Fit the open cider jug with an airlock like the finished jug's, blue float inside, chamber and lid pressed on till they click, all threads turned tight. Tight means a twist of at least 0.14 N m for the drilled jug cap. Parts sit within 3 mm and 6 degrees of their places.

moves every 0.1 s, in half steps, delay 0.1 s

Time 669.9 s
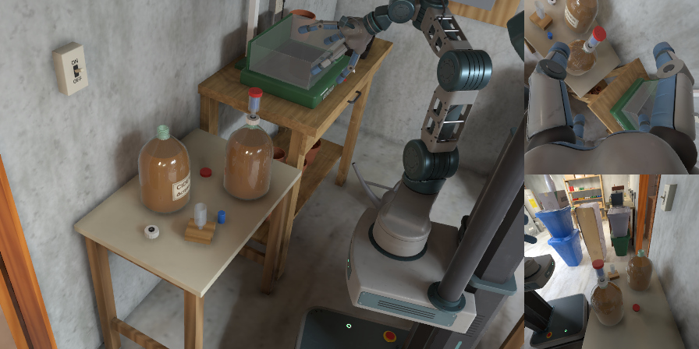C539 R561661591434571524528494596161t500407658i593500658m500593658r407500658e634630520

hold
B504500501
B514500503
B528500507
B541500511
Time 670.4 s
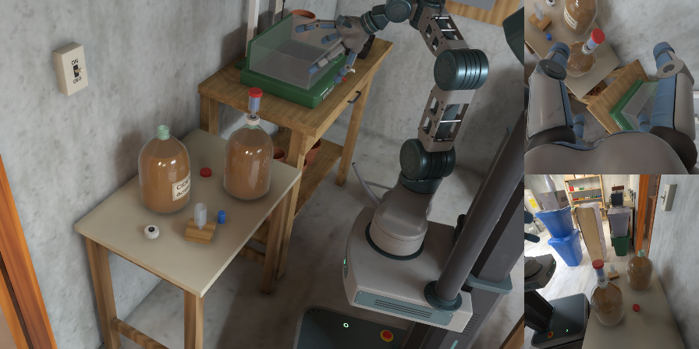C539 R557661591433571524528494596161t500407658i593500658m500593658r407500658e632630521

B550501513
B556501514
B558501514
B557501513
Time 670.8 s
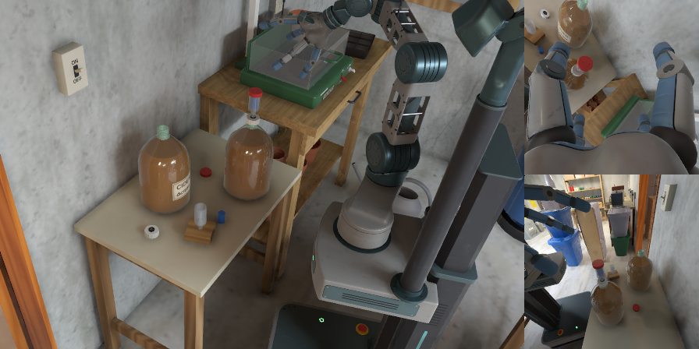C539 R530661593433571521524494597161t500407658i593500658m500593658r407500658e609630526

B552501512
B545500509
B534500507
B521500506
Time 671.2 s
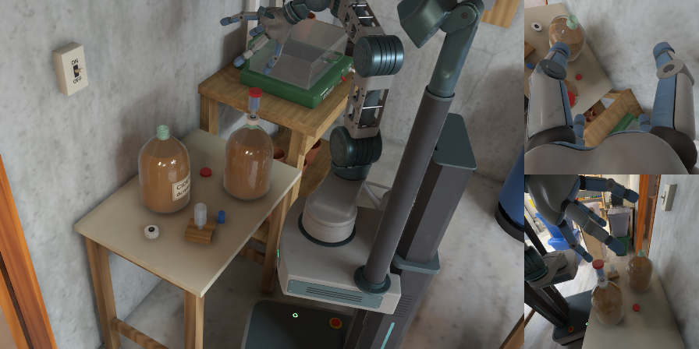C539 R506661594432571519521494598161t500407658i593500658m500593658r407500658e585630530

hold
hold
hold
hold
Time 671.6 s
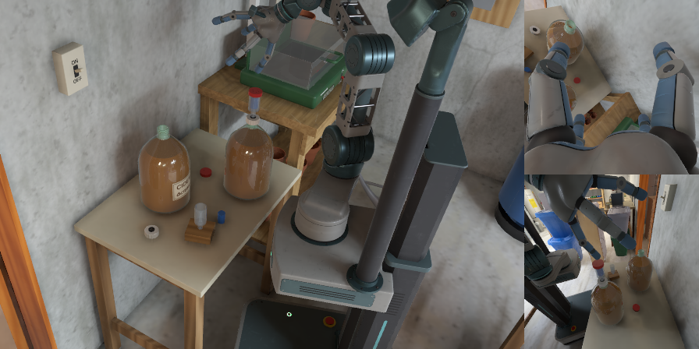C539 R500661594432571518520494598161t500407658i593500658m500593658r407500658e579630531

R496502498t500501500i499500500m500499500r501500500
R485504490502494498500t500512500i488500500m500488500r512500500
R468508478506488497500
R450516466509482493500t500511500i489500500m500489500r511500500
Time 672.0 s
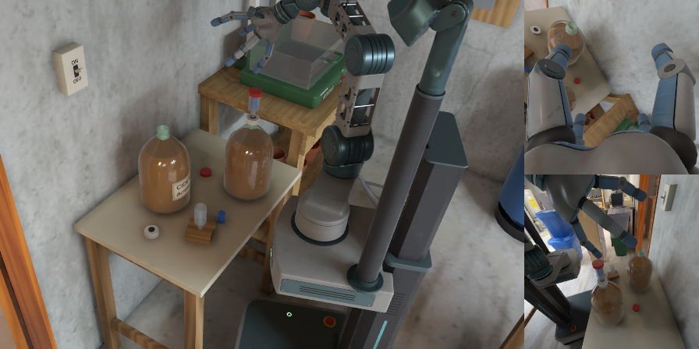C539 R498661593432571517517493598156t500413658i588500658m500588658r412500658e579630531

R439520452511476491500t500510499i490500499m500490499r510500499
R432524443513472492500t500511500i489500500m500489500r511500500
R427530437513468490500t500511500i489500500m500489500r511500500
R428534431515466490500t500512500i489500500m500489500r511500500
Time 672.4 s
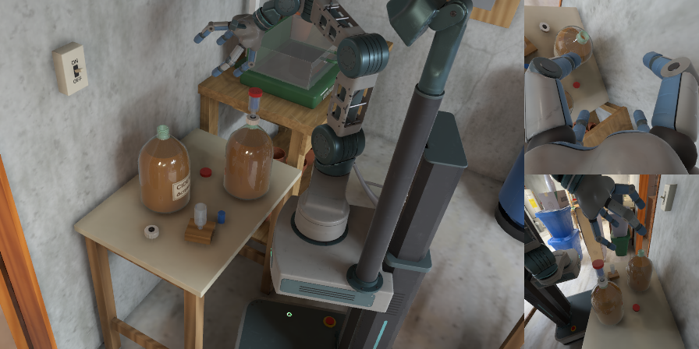C539 R485666583434574511498484599129t500427658i574500658m500575658r425500658e575630529

R430538429515466490500t500511500i489500500m500489500r511500500
R437540426515466490500t500511500i489500500m500489500r511500500
R439542424515464490500t500512500i489500500m500489500r511500500
R441546424515462490500t500512500i489500500m500489500r511500500
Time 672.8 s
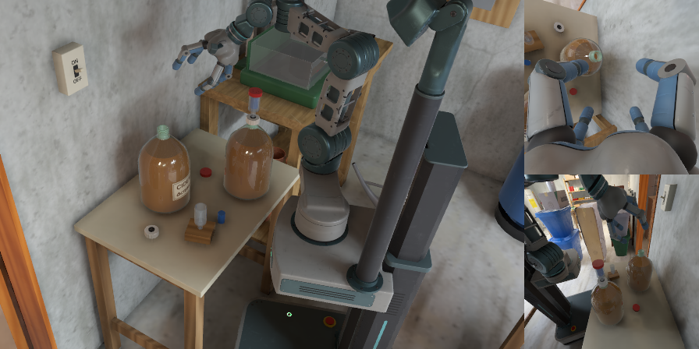C539 R470675567439579503471474592103t500440658i562500658m500562658r438500658e569630528

R445548425515462492500t500512500i488500500m500488500r512500500
R449552425515462492500t500511500i488500500m500488500r512500500
R453554424517460490500t500505500i488500500m500488500r512500500e462498512
R455558424518458488500t500504500i494500500m500494500r506500500
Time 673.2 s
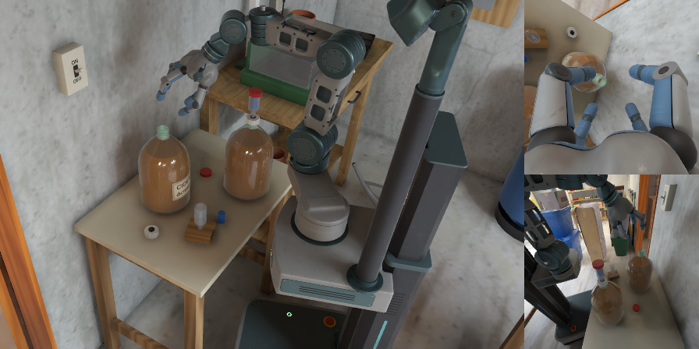C539 R458686551445583495444467576076t500455658i549500658m500549658r451500658e562630529

R459562426517456490500i498500499m500498499r502500499
R460568429519454490500t500508498i491500497m500491497r509500497
R464572431522454489500t500501500i498500500m500498500r502500500
R470578436522452489500
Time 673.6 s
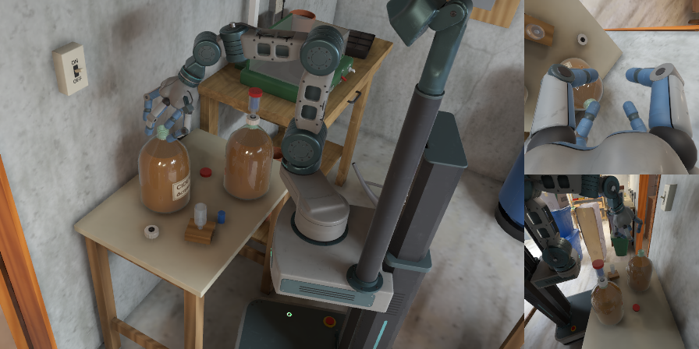C539 R449700535455589490420464548063t500460657i542500657m500542657r458500657e550630531

R473584442522450489500i502500501m500502501r498500501
R476590451524448487500
R477594459524448487500
R482598470524448487500
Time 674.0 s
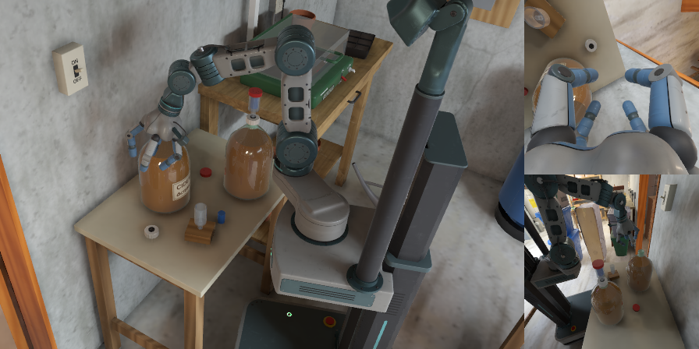C539 R444719523468594491405469508066t500458658i542500657m500542657r458500657e534631530

R488600480524448489500
R493602489522448489500
R499604496520450488500
R502606502518454488500
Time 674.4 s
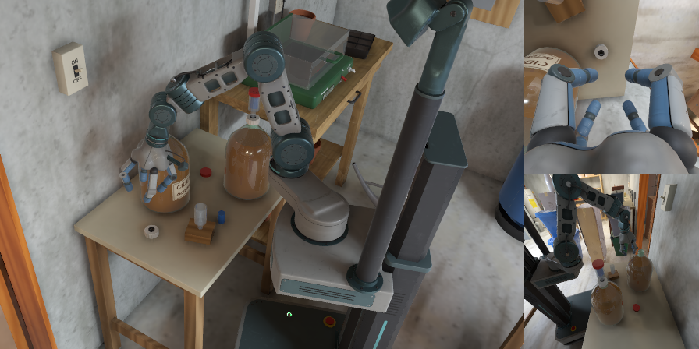C539 R442741520480598496408480467066t500458658i542500657m500542657r458500657e516635526

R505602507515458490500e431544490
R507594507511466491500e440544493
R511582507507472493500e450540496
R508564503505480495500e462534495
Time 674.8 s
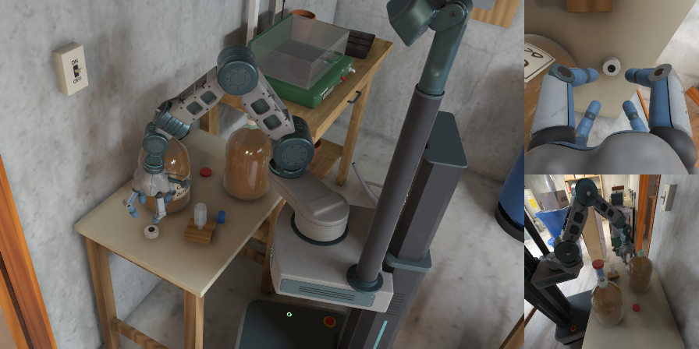C539 R443763521488599501420491440066t500458658i542500657m500542657r458500657e500643524

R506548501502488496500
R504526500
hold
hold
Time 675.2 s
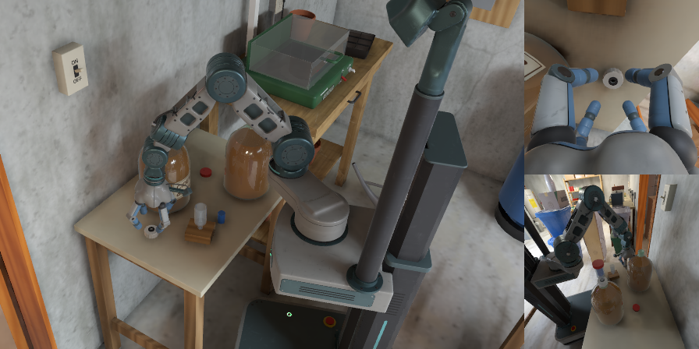C539 R444772521491600502425494434066t500458658i542500657m500542657r458500657e494649523

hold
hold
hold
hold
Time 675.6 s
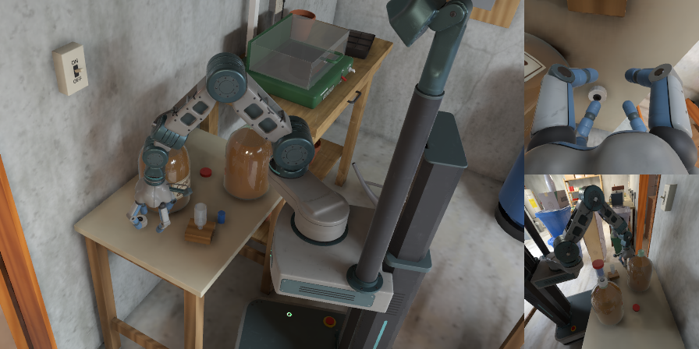C539 R444771521490600502425494434066t500458658i542500657m500542657r458500657e494649523

hold
hold
R491500505500506500500
R485500510498512498500
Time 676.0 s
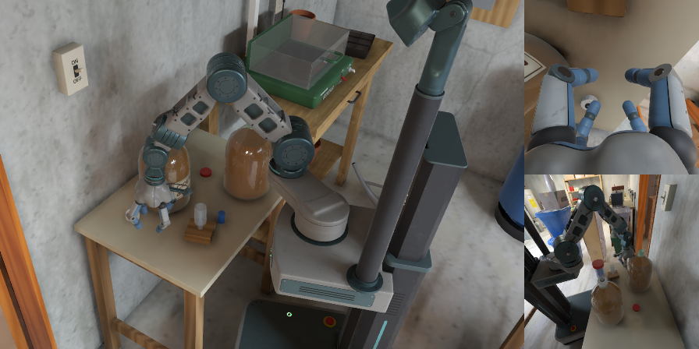C539 R444771521490600502425494434066t500458658i542500657m500542657r458500657e494649523

R476500515498520498500
R469500520499526496500
R465500524499532496500
R461500525497536496500
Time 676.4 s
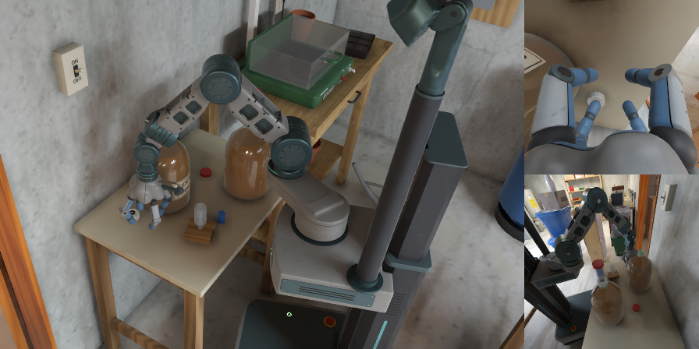C539 R439771525493600502415495448066t500458658i542500657m500542657r458500657e491651524

R460500527497536496500
R460500527497534494500
R465500524499532494500
R469500522499530496500
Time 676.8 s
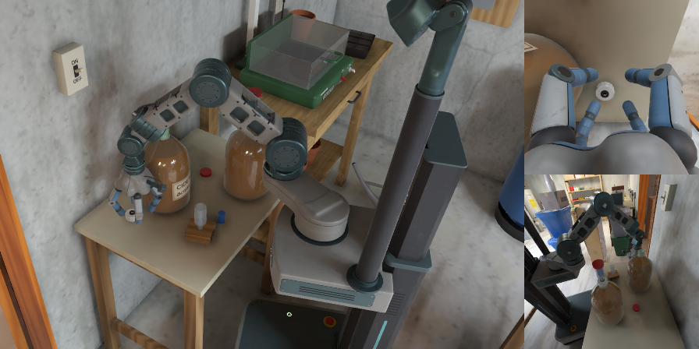C539 R430771531498600501404498472066t500458658i542500657m500542657r458500657e485656527

R474500517498524498500
R480498514500516500500
R489500507500508500500
hold
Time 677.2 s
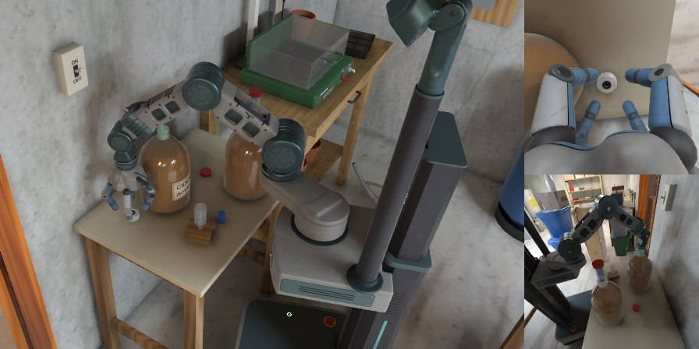C539 R426771534500600500401500487066t500458658i542500657m500542657r458500657e480659528

hold
hold
R496510503
R489522507
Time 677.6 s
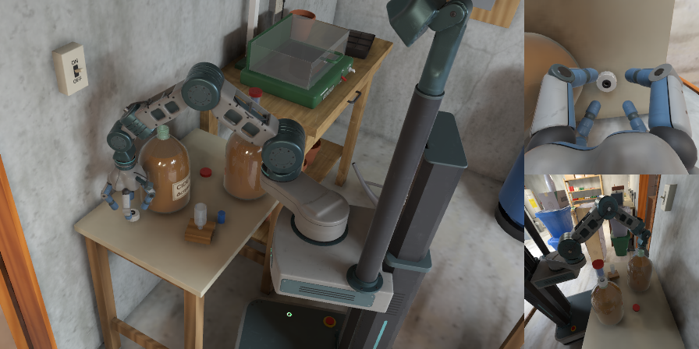C539 R425772534500600500401500488066t500458658i542500657m500542657r458500657e480660529

R491540505
R496550501
R500546500
R500532500
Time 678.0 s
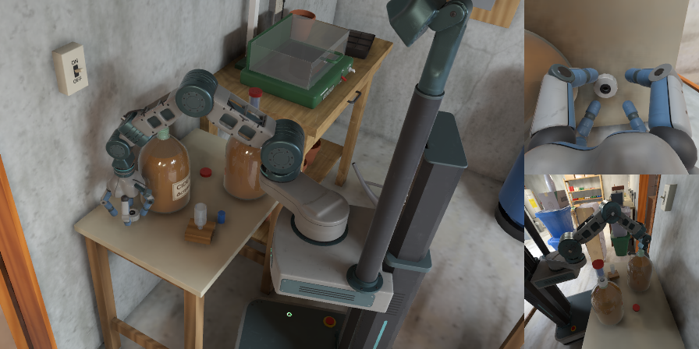C539 R424779535500600500401500488066t500458658i542500657m500542657r458500657e476665529

R500516500
hold
hold
R502506500
R504504499
